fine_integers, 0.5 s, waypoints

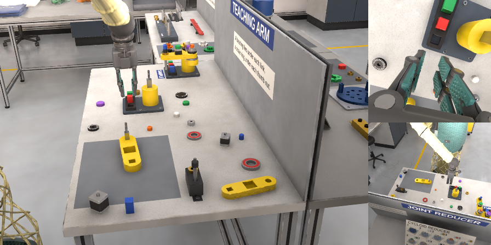R 646 114 105, 1 1 -100, 100 5 1, 27. Base. Camera 699 -1199 652, 9 88 -47, 99 -12 -2
64632,11425,10468,-21691,-22722,-146,2714,0,0,0

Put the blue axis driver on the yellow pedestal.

64645,-7221,11455,-21093,-23325,36,3015,16,0,-1
